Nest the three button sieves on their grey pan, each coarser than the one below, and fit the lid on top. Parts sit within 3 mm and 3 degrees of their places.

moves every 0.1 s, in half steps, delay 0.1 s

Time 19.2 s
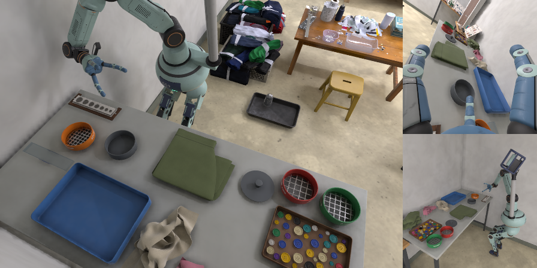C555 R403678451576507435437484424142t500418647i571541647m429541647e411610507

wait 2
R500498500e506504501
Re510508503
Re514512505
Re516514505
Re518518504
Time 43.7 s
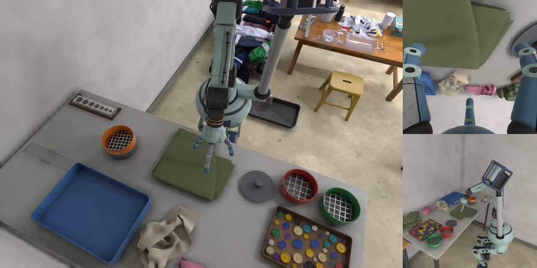C555 R515709371494592461575478437142t500413644i576543643m425543644e526611472

R604504467499478496500
R603504468498478497500
R603504468498478497500
R603504468499478496500
R603504468499478496500
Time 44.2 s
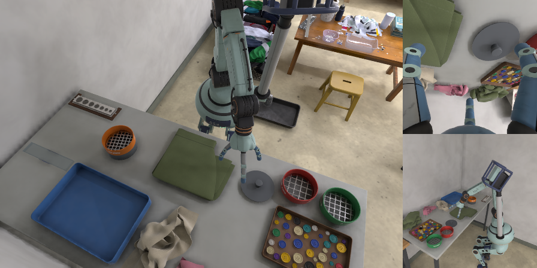C555 R543710362504592460585476454142t500413644i576543643m425543644e525612463

R604504467499478498500
R603504468497480500500
R603504468498480497500
R604504467498478497500
R603506468497478500500
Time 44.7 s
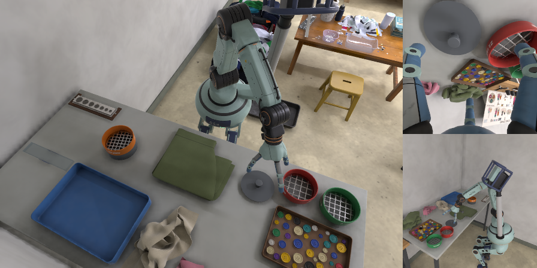C555 R572711353513591461593475472142t500413644i576543643m425543644e530616450

R604506469497478500500
R604504469497480500500
R603504468497480500500
R603506468498480501500
R603510468502480503500
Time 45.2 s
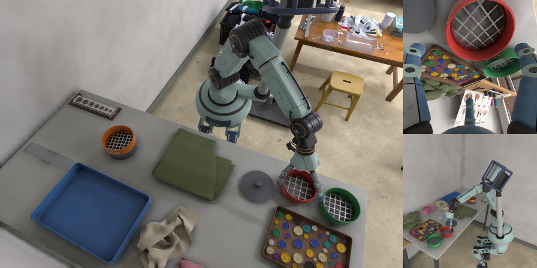C555 R600712345519591462597476491142t500413644i576543643m425543644e542623437

R601514469505480506500
R592518470505480506500
R584520474504482505500
R565520480502488503500
R545516487500492500500
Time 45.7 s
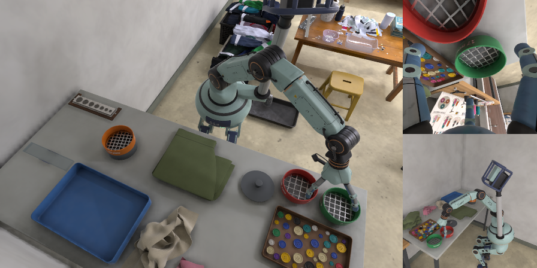C555 R625716337519593470598482507142t500413644i576543643m425543644e560639423

R523508494499494498500
R506502498
hold
hold
R510506490504500505500
R522516482507500507500
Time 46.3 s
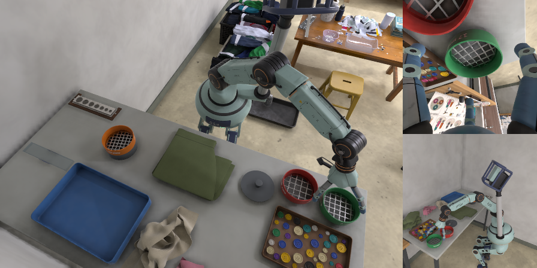C555 R630718336521593471598482510142t500413644i576543643m425543644e564643421

R528532477510498507500
R523540481509498506500
R515548489505500504500
R505548496t500506503i497499502m502499502
R500540500500500500500
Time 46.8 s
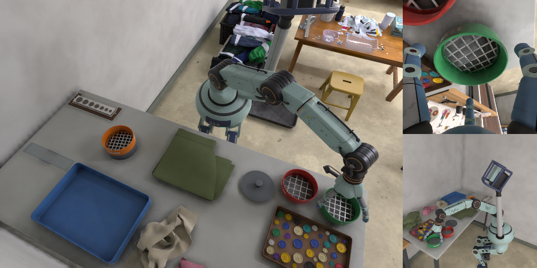C555 R635727331515596478599487510142t500413644i576543643m425543644e573659414

R498530501t500511502i492496503m507496503
R500518500t500510501i490494502m511494502
R500508500t500507500i493496501
R500502500i495497500m500501500
Rt500498501i495498502m504498502
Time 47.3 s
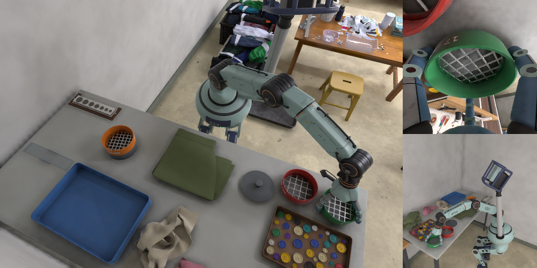C555 R635734331515596478599487510137t500425647i567538646m433539646e573660413

Rt500504503i488493504m512493504
Rt500510504i482490505m521488505
R500498500t500513503i480489504m521488504
R500480500
R500458500
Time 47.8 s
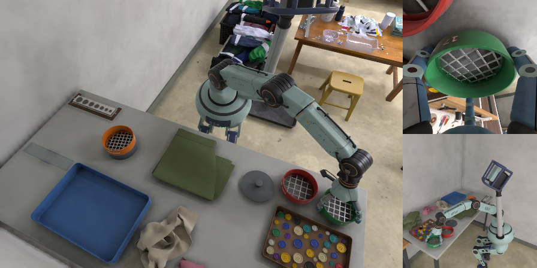C555 R635734331515596478599487510135t500425648i565537647m434538647e573660413

R498432501500502500500t500511502i480489504
R490418503499506498500
R463422510493512493500
R432436522486516488500
R408458530484518485500
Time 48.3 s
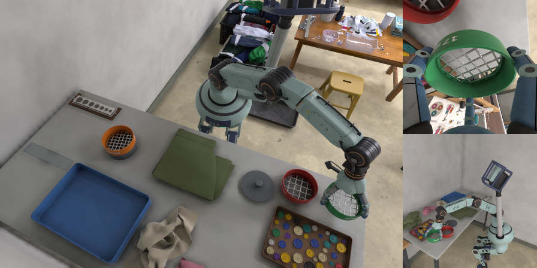C555 R632717332516595475599485505134t500425648i565537647m434538647e569651417

R399476534484520485500
R400488535490520490500
R398494537498518494500
R399496534503518498500
R397496532504520499500
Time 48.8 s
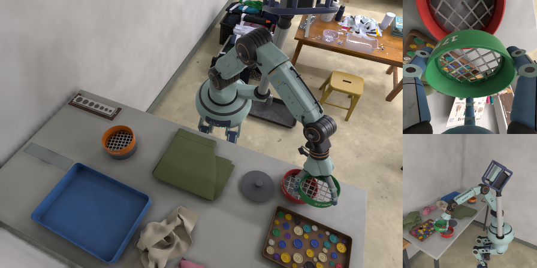C555 R606710341522589461596473491134t500425648i565537647m434538647e546626433

R397496532506520501500
R397496532506520501500
R401494530504520502500
R399494531504520502500
R399496531504520502500
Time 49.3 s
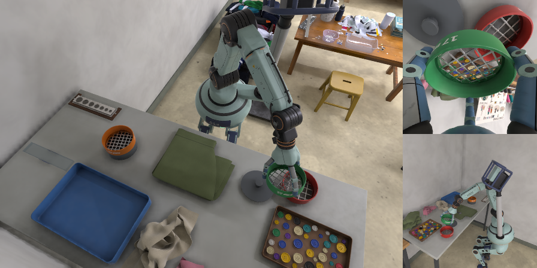C555 R577709350515590460592472472134t500425648i565537647m434538647e533618446

R397496532504520502500
R399494531503520500500
R399494531501522502500
R399494531502520503500
R399496531502520503500
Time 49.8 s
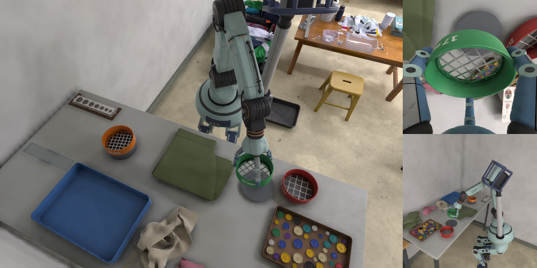C555 R549708359507591459585473454134t500425648i565537647m434538647e526613460

R401496530502520503500
R399494531502522503500
R396494531502522503500
R399496531504520505500i480491504m520489504
R396496531504522505500
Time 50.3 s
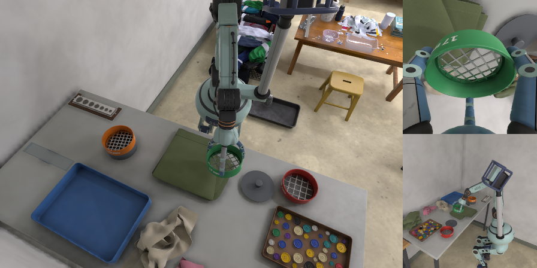C555 R522706368499592460575474439134t500425648i565537647m434538647e525611471

R396494531502522503500
R399494531501520504500
R401496530501520504500
R399496528502522503500
R395494529504522505500
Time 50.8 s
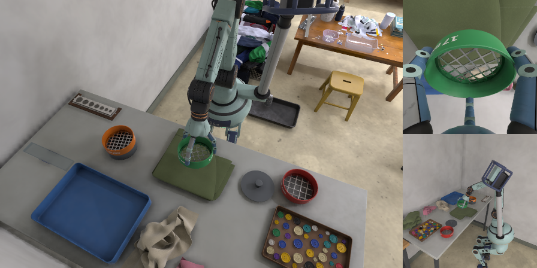C555 R494705377489592462562477425134t500425648i565537647m434538647e528611474

R396496531502522506500
R399496531501522504500
R398494529501522504500
R396496531502520503500
R396496531502520503500
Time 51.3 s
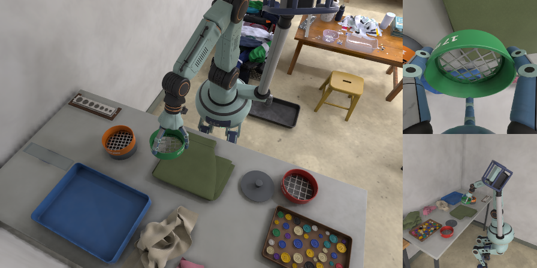C555 R463704386479592467545479413134t500425648i565537647m434538647e527612467

R396496531501522504500
R398496529502522503500
R398498529504520499500
R395500529508520494500
R397504528510520490500
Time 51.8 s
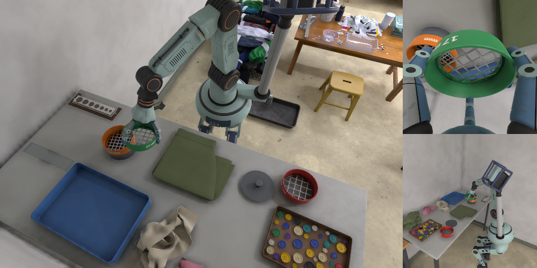C555 R438703395473592473529481406134t500425648i565537647m434538647e519614460

R406508526510518490500
R416510524509516491500
R437512518505514494500
R455512513502510499500
R476506508
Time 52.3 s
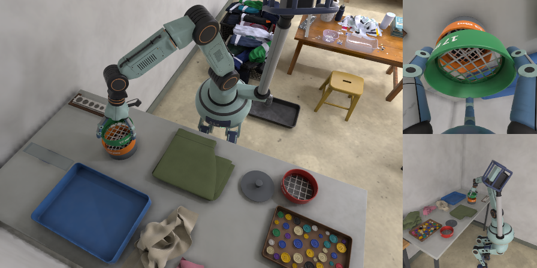C555 R414705402479596484512486402134t500425648i565537647m434538647e501621451

R492500503500502500500
hold
Rt501512503i481490503m521489504
R502502499
R502512499
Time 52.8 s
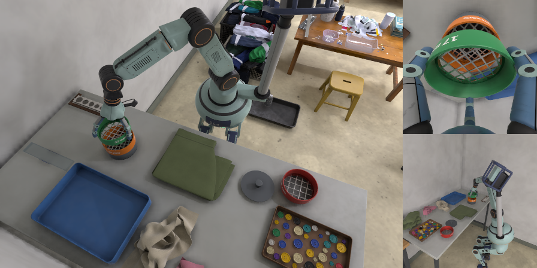C555 R411706403478596485509486401134t500425648i565537647m434538647e498622450

R502522499
R502528499
R502530499
R500526500
R500522500
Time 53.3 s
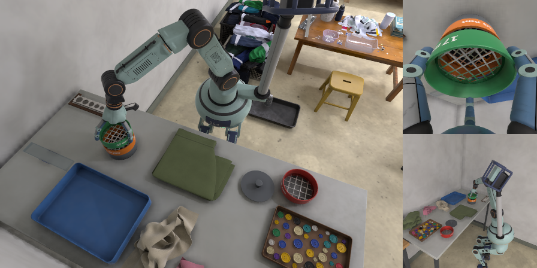C555 R411712403478596485509486401134t500425648i565537647m434538647e497623449

R500516500
R500510500
R500506500
hold
hold
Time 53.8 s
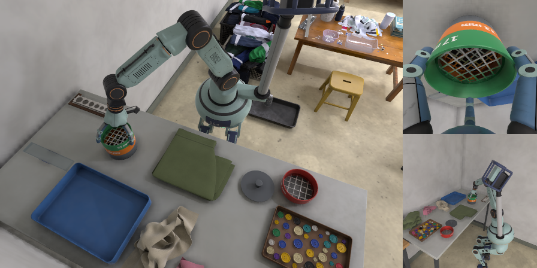C555 R411716403478596484509486401136t500425648i566537647m433539647e496623449

Rt501506501i490495502m510494503
Rt500501500i500500501m500500501
R500500500t500498500i502501500m498501500
R500500500t500496500i503502500m497502500
Rt500490497i508505497m493504497
Rt500489496i509506497m493504497
Ri506504497
Rt500497499m498501499
hold
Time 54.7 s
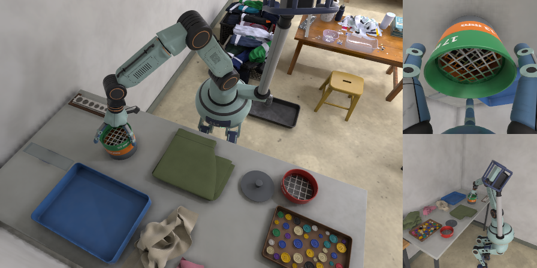C555 R411716403478596485509486401142t500412644i576543644m425543644e496623449

Rt500501500
R500496500
R500480500
R502458499
R506436498501494502500
R519426496500488503500
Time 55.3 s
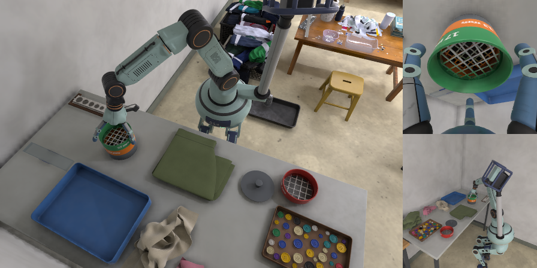C555 R411712402478596485509486401142t500413644i576544643m425543644e497622450

R552442487496482508500
R584462479495476514500
R601482476492472516500
R604498477492472516500
R604506477497472510500
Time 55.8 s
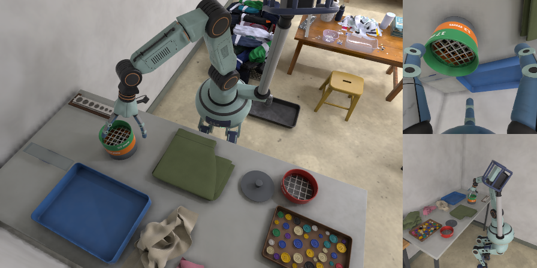C555 R427698398473593476529485406142t500413644i576544643m425543644e514615457

R603506475500472503500
R603508475503472500500
R603508475504470499500
R602508473503470498500
R603508472500470497500
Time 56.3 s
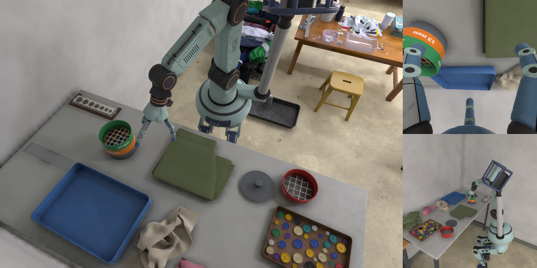C555 R456700391474592469554487417142t500413644i576544643m425543644e528611468

R603508475502472499500
R603508475502472499500
R603508472500470497500
R602508473500470497500
R604508474500470497500
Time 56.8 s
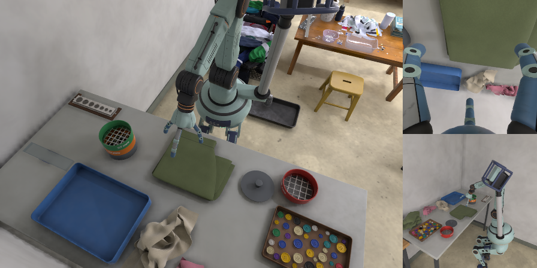C555 R484703384483592465574488434142t500413644i576544643m425543644e531610476

R602508473500470497500
R603508472500470497500
R605508471499470498500
R603508472499472498500
R604508474500470500500
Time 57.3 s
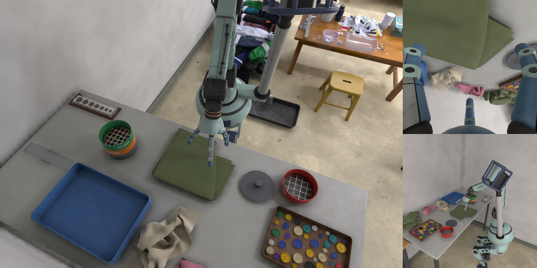C555 R512705376494592462590488457142t500413644i576544643m425543644e527610478

R603508472500470500500
R603508472499472498500
R602508473499472498500
R603508472499470498500
R605510471499470498500
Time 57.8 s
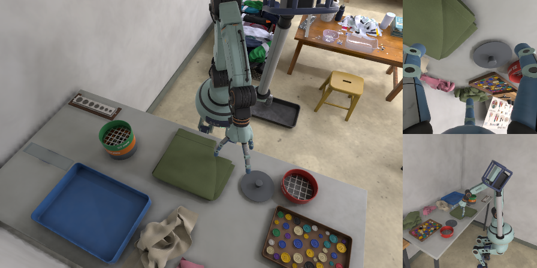C555 R541707369503592461598489483142t500413644i576544643m425543644e524611470

R605510471498470501500
R603510472498472501500
R603512472500472500500
R602514471502472503500
R601518472505472504500
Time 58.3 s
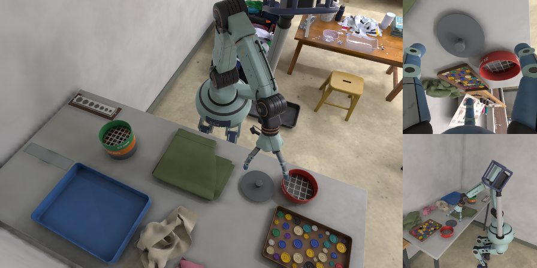C555 R569709362512592462599491510142t500413644i576544643m425543644e528614456

R593520475505474504500
R582522478502476503500
R564520483498482501500
R545516490497488500500
R524510495498492501500
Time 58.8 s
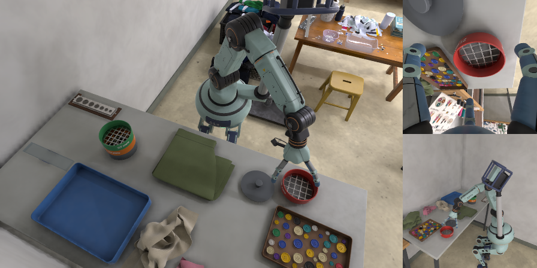C555 R593715356516594468595495532142t500413644i576544643m425543644e539621441

hold
hold
hold
R508508494506500501500
R516518488511498505500
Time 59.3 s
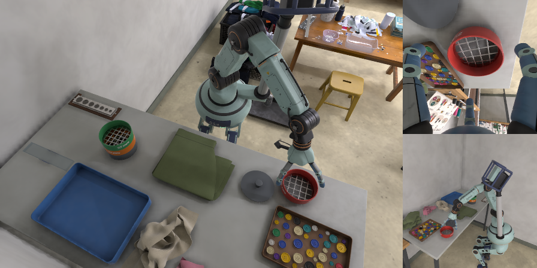C555 R596716355516593468594496535142t500413644i576544643m425543644e541622440

R523532484515498507500
R524542485516498508500
R516550491509498506500
R505552496t500506503i496498503m505497503
R498544501500500500500
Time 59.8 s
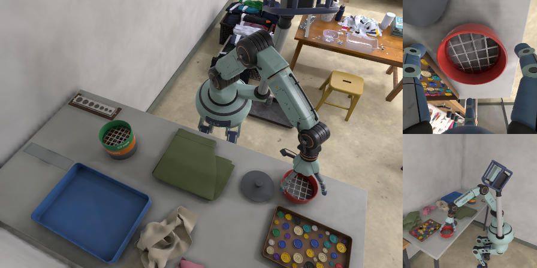C555 R601725352511597480593497536142t500413644i576544643m425543644e549629430

R498534501t500510502i492495503m509495502
R500518500t500509501i489493502m510494501
R500506500t500507500i490494501m504498500
R500502500i499500500m498501500
Rt500499502i493496502m509495502
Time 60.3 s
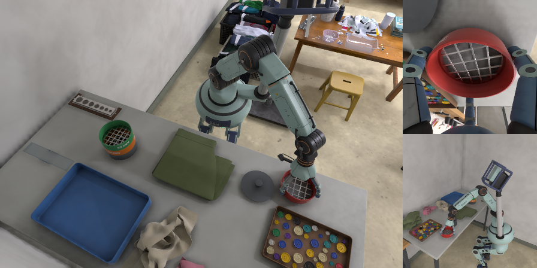C555 R601733352511597480593497536136t500424647i566538647m434538646e550632428

Rt500504503i485491503m517490503
Rt500510504i478487504m523487503
R500498500t500513504i479489504m519490503
R500480500
R500458500i480489504m518489503
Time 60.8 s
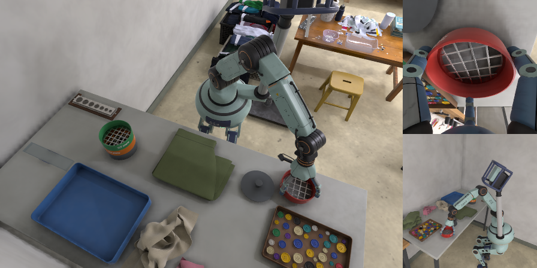C555 R601733352511597480593497536134t500423648i565537647m436537647e550632427

R498434501499502498500t500511503i480488503
R492418503499506498500
R470416509494512495500
R442424515486518491500
R418444522482522488500t500511503i480487503m517487503
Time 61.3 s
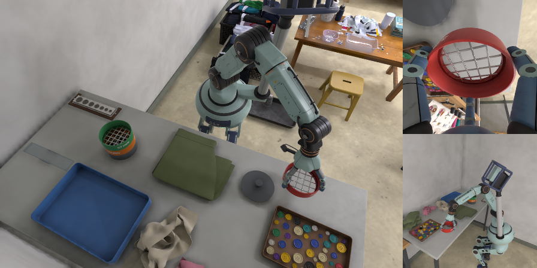C555 R596713353513596475595495530134t500423648i565537647m436537647e541622439

R406466526482522488500
R398480527487522492500
R397486528495522496500
R398490527500522500500
R400490525503522500500
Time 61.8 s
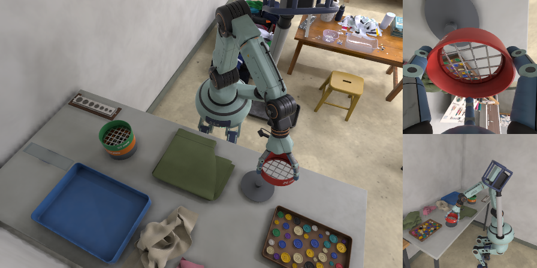C555 R572706359514591461599490512134t500423648i565536647m436536647e529614455

R400490525503522500500t501511503i481486503m517487503
R398490527502522503500
R397490525502522503500
R397490525502522503500
R400490525502522503500
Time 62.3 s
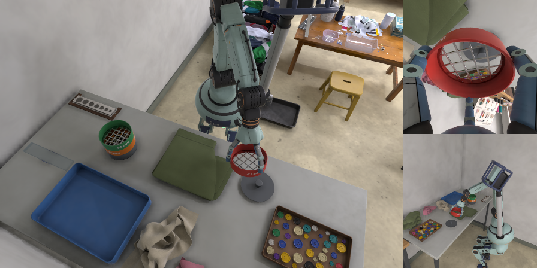C555 R544703367506592460599490492134t500422648i565536647m436536647e524611469

R400490525502522503500
R396490526502524503500
R397490525502522503500t501511503i482486503m516487503
R397490525502522503500
R397490525501524504500
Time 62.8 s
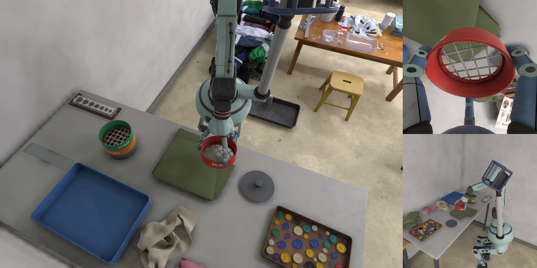C555 R516701374497592461595491471135t500422648i565536647m436536647e526610479

R397490525501524504500t501512503i482486503
R397490525502522503500t501512503
R397490525504522505500t501512503m515487502
R399492524502524506500t501512503
R394492524501524504500t501512504i482486503
